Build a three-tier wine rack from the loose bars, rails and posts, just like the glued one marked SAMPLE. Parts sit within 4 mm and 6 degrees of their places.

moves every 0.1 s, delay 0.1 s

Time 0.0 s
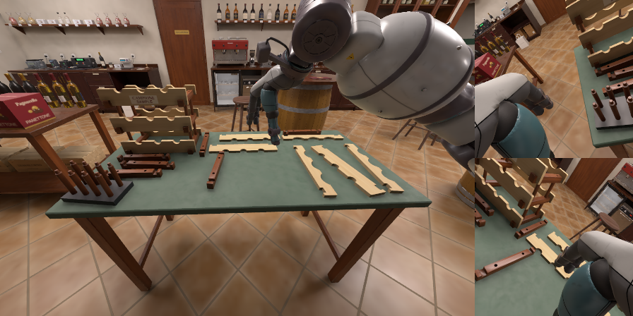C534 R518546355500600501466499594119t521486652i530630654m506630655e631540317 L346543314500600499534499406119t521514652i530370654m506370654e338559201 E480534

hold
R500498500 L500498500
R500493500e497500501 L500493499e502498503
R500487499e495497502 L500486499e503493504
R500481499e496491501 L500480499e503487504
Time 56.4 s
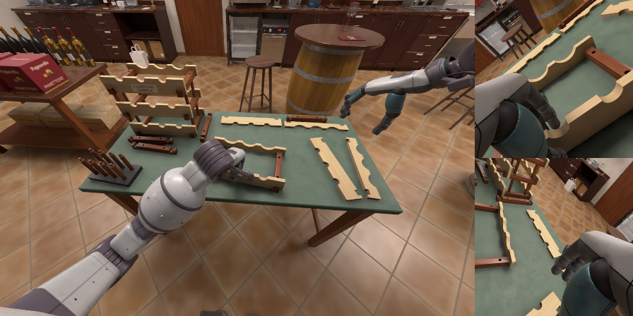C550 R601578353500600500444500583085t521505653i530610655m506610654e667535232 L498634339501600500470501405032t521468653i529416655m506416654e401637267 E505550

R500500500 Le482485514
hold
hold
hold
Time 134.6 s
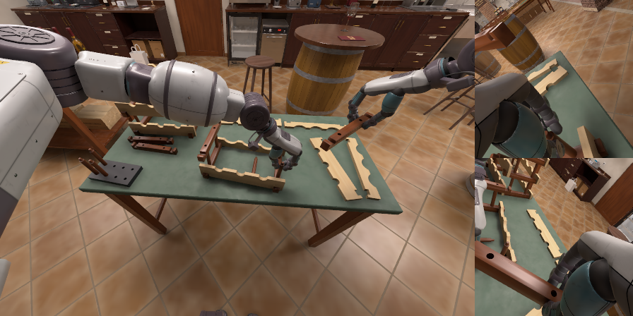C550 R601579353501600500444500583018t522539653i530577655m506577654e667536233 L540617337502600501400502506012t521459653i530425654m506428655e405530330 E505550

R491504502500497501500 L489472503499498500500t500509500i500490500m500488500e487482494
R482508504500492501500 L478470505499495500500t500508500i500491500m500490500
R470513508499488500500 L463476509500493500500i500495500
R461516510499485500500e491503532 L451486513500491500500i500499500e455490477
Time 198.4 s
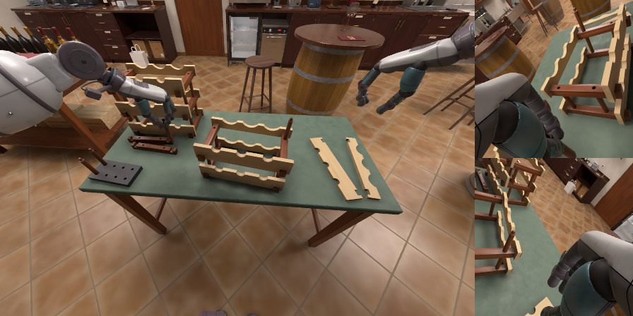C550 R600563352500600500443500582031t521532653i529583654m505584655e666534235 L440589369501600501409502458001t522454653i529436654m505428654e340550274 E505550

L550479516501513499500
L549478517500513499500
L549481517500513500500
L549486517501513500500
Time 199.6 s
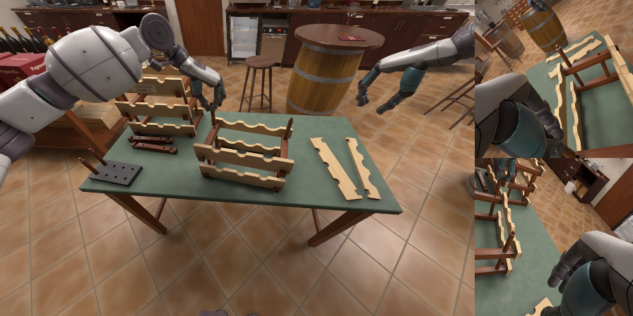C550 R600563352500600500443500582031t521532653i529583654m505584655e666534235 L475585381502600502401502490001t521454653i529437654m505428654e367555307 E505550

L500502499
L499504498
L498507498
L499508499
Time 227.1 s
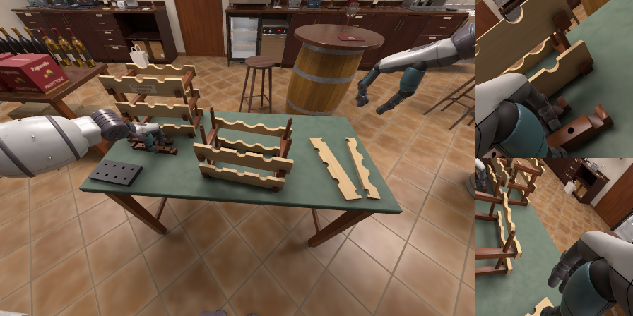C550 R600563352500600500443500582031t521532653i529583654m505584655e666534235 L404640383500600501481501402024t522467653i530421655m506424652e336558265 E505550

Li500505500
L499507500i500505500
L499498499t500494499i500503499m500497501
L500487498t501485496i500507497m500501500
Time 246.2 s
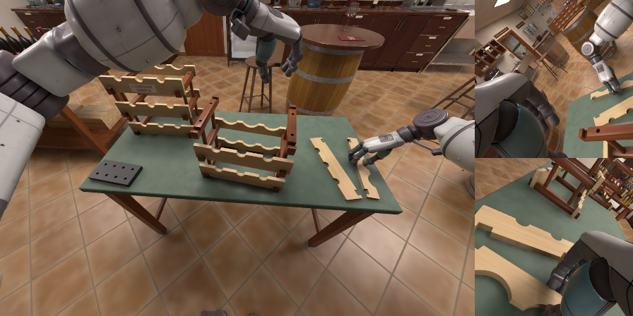C550 R640641359496600501402496519023t522534653i529577654m505577654e659559253 L526546368514594530409524466043t521474653i530411655m506410655e389538324 E505550

L487473513506485500500
L488473512505486500500
L491477510504489500500e499482499
L494483507503493500500
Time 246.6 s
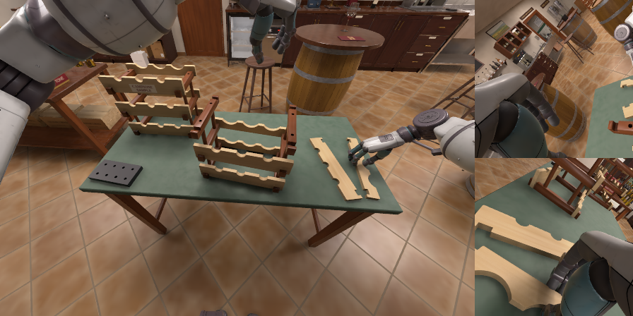C550 R640641359496600501402496519023t522534653i529577654m506577654e659558253 L520534374507591540418528450043t521474653i530411655m506410655e388531323 E505550

L497491504
L499498501501499501500
hold
L501500501500500500500
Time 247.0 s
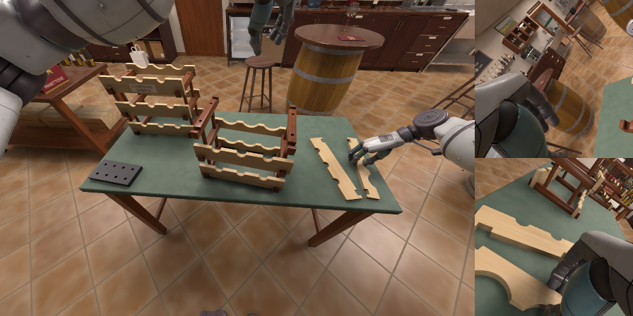C550 R640641359496600501402496519023t522534653i529577654m506577654e659558253 L520532374506591541419528449043t521474653i530411655m506410655e388528323 E505550

R499502500 L502501500t500501500i500499500m500499500
R499494500 L509504497503499499500t500503500i500497500m500497500
R497483501499501501500 L518507493506497498500
R491469504497504501500e503485500 L529511487509495497500
R483461506494507501500e502482502 L537515483511493497500
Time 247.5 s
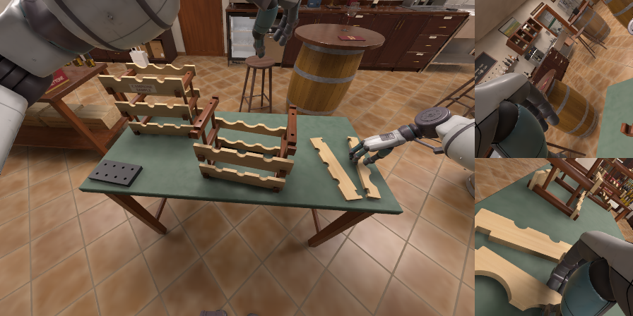C550 R638635359495600499402495522022t522535653i529577654m506577654e659555252 L527534371507587548422535448048t521476653i530408655m506407655e393530325 E505550

R475458509491511500500 L539517482512493497500
R470460512489514500500 L538516483512493497500
R466463514489515501500 L530513487510494497500e533508512
R466466513489515501500 L521509490508496498500
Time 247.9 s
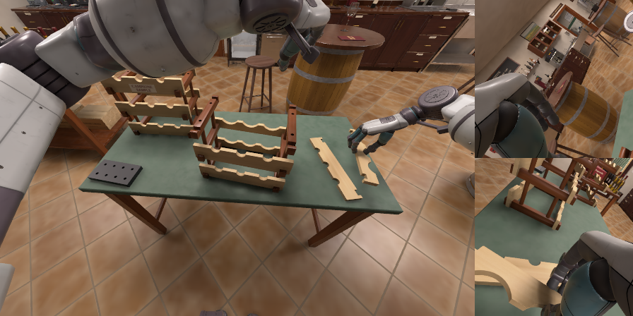C550 R626618364493599486408499540022t521535653i529577654m506577654e658550256 L542540365505578562429547447049t521476653i530408655m506407655e408535332 E505550

R466468512489516501500 L511503495
R466470512489516500500
R466471512489515500500e493487516 L500500499
R466472512489515501500
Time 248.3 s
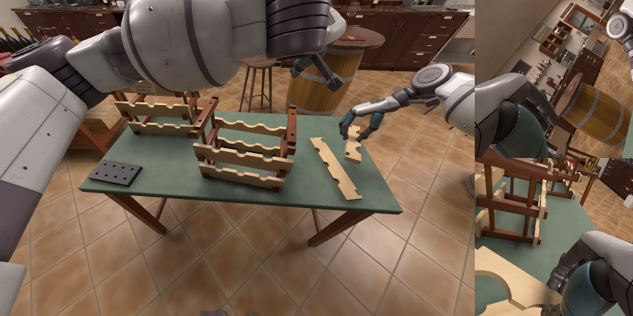C550 R613606368489596473418506557022t521535653i529577654m506577654e656545262 L545541364505576565431549448049t521476653i530408655m506407655e411535333 E505550

R467473512489516501500
R467474512489515501500
R467473512489515500500 L500500500
R467473512489515500500e490485517
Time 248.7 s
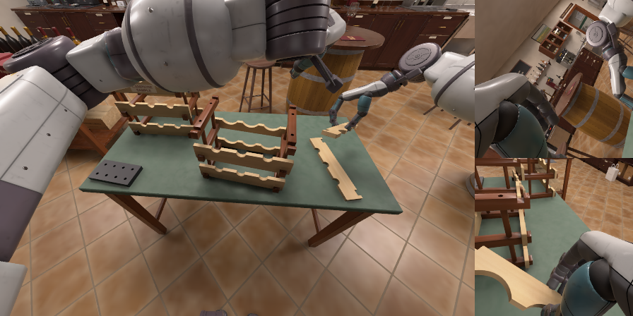C550 R597593373479589459435518574022t521535653i529577654m506577654e652541270 L545542364505576565430549448049t521476653i530408655m506407655e411536333 E505550

R467474512489515500500e489484518
R467474512489516500500e488485518
R468475511489516500500e488486517
R468475511489515501500e487487518
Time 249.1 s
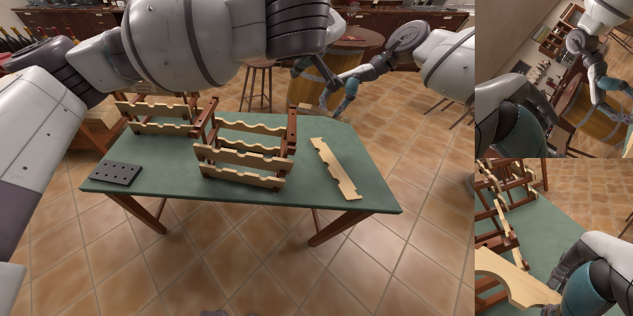C550 R584583378470582452451530582022t521535653i529577654m506577654e647534277 L545541364505576565430549448049t521476653i530408655m506407655e411536333 E505550

R468476511489515501500e486488519
R468476511489516500500e486485517
R468476511489516500500e486484515
R467476510489515500500e484485517
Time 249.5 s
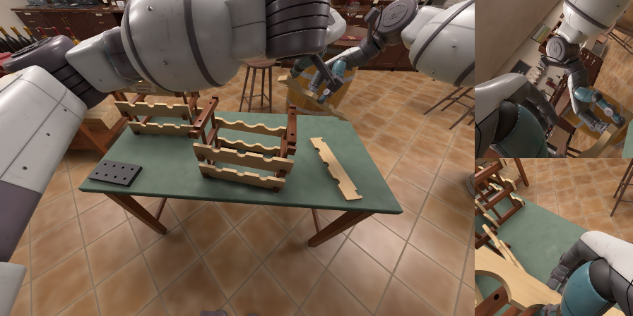C550 R570572382457573447470544585022t521535653i529577654m506577654e641528285 L545541364505576565430549448049t521476653i530408655m506407655e411535333 E505550

R468478510489515500500e484486516
R468478511489515500500e483486516
R468479511489516501500e483487516
R467480510489515501500e482484515
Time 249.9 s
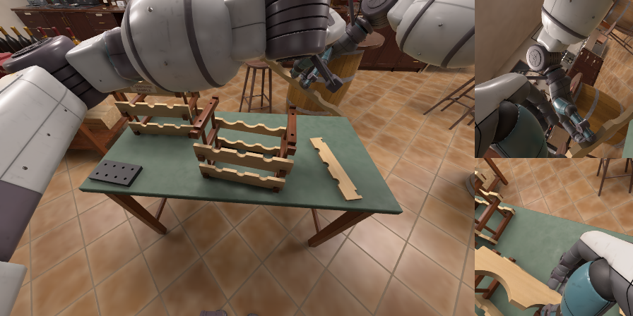C550 R553561388443562447491560579022t521535653i529577654m506577654e634522292 L545541364505576565430549448049t521476653i530408655m506407655e411536333 E505550

R470481509490514500500e483485513
R473483508491513500500
R479489506493510500500
R486492504495507500500
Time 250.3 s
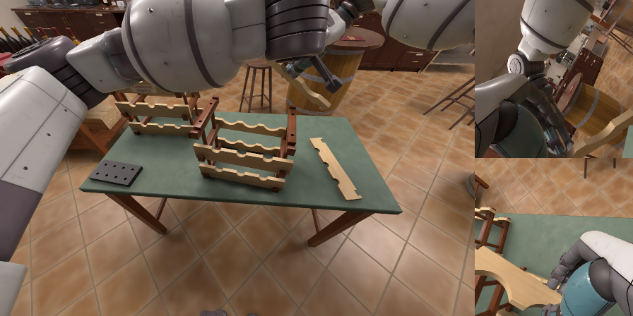C550 R542554392433555450505570571022t521535653i529577654m506577654e628518297 L545542364505576565430549448049t521476653i530408655m506407655e411536333 E505550

R494495502
hold
R500499500
L500500500
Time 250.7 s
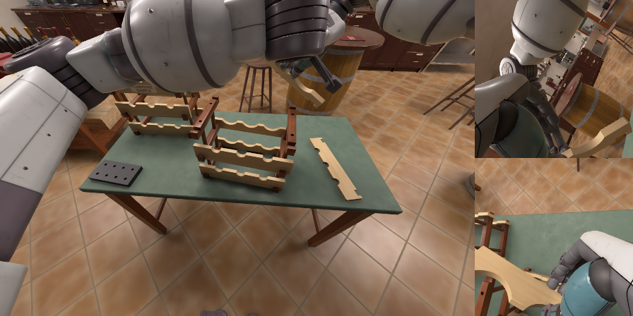C550 R540553392432554451507572569022t521535653i529577654m506577654e626517298 L545542364505576565430549448049t521476653i530408655m506407655e411536333 E505550

L500501501t500497500i500502500m500502500
L500506505t500494500i500505500m500506500
L501512510
L501518515500500499500t500495500i500505500m500506500
L501522519t500496500i500505500m500506500
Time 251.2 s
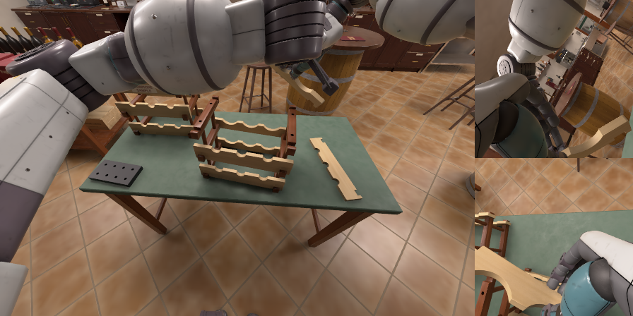C550 R540553392432554451507572569022t521535653i529577654m506577654e626517298 L545545367505576565430549448038t522471653i530412655m506413655e411539333 E505550

L501523520t500496500i500505500m500506500e497514499
L501521518t500496500i500505500m500506500e497512499
L500518516t500496500i500505500m500506500e498511499
L501515513t500496500i500505500m500506500e498510499
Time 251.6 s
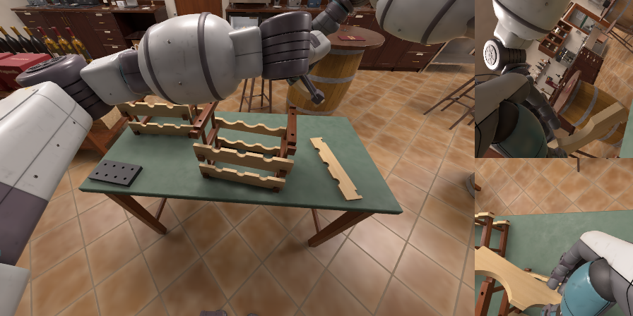C550 R540552392432554451507572569022t521535653i529577654m506577654e626516298 L546555375505576565431550448026t522466653i530419655m506421655e410544332 E505550

L500514511t500496500i500505500m500506500e499509499
L501511509t500495500i500506500m500506500e499507499
L500507506t500495500i500506500m500506500
Lt499495500i500506500m500500499
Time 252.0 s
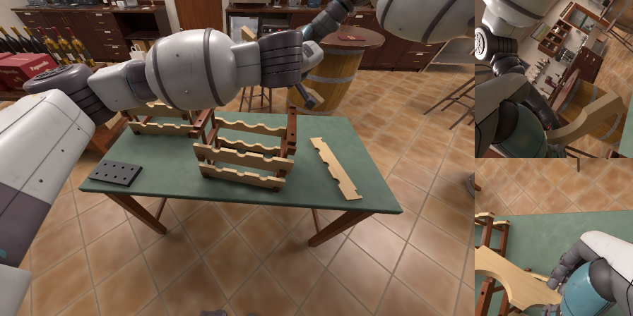C550 R540552392432554451507572569022t521535653i529577654m506577654e626517298 L546559379506576565431550448014t522461653i530426655m506428655e410547332 E505550

Lt499495500i500506500
Lt500499500i500502500m500502499
Lt501490497i499507497m500507498
Lt502479492i499514494m500510497
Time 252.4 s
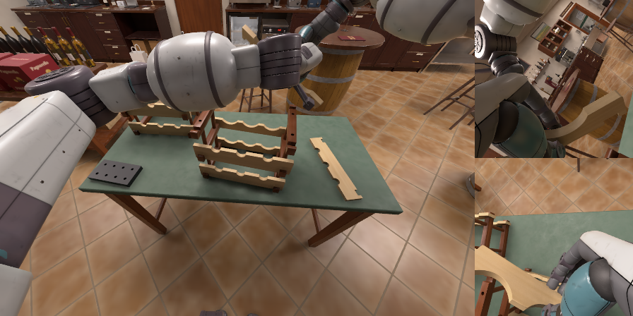C550 R540552392431554451507572569022t521535653i529577654m506578655e626517298 L546559379506576565431550448012t522460654i530428656m506427655e410547332 E505550

Lt503471489i499518492m500511496
hold
Rt501521494i500487496m500492497 Li499518493
R501499500t500507499i500495499m500497499
Rt500499500i500501500m500501500
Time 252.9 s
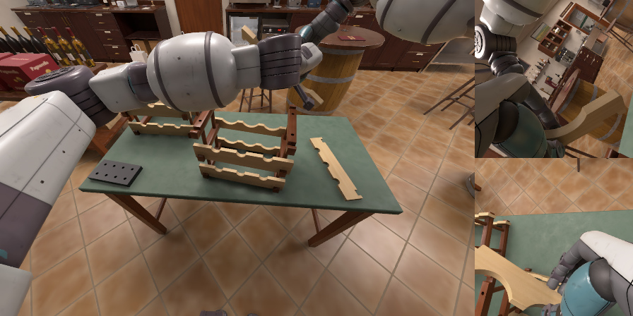C550 R539552392431554451507572569023t521535653i530578654m506578655e626517298 L546559379506576565431550448008t521458653i529430654m505429655e410547332 E505550

hold
Ri500501500m500501500
R501500501t500499500
R501499501t500497500i500503500m500503500
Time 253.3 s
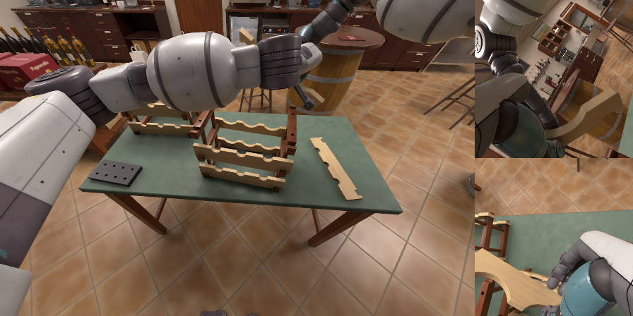C550 R540552392431554451507572569026t521533653i530579654m506580655e626517298 L546560379506576565431550448008t522458653i529430655m505430655e410547332 E505550

R505496503t500494500i500507500m500508500
R509492507t500492500i500510500m500511500
R514488511i500509500e496493501
R518486513t500497500i500505500 L500500500
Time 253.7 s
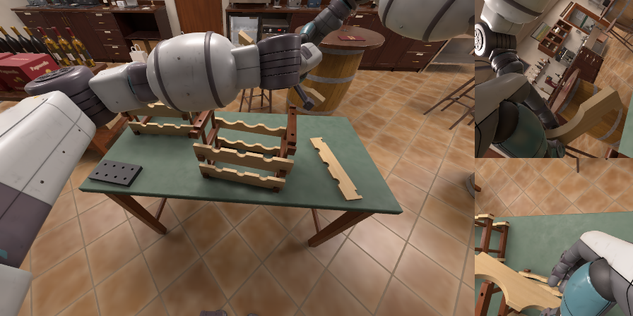C550 R543550394431554451507572569041t521527653i530588654m506589655e625515299 L546560380506576565431550448008t522458653i529430655m505430655e410547332 E505550

R516487512
R511491508
R506495505
hold
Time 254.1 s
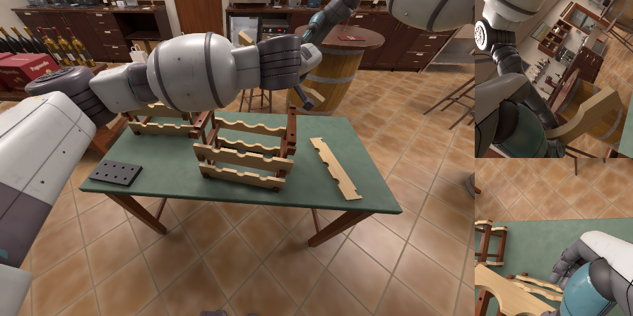C550 R549545399431554451507572569046t521525653i530591654m506591655e623514300 L546560380506576565431550448008t522458653i529430655m505430655e410548332 E505550

hold
R500500499
R501499500t500499500i500501500m500501499 Lt501472489
R504495501500502498500t500496500i500504500m500504499 L498501500498498500500
R509492501500503497500t500492500i500508500m500508500 L495503501495496499500
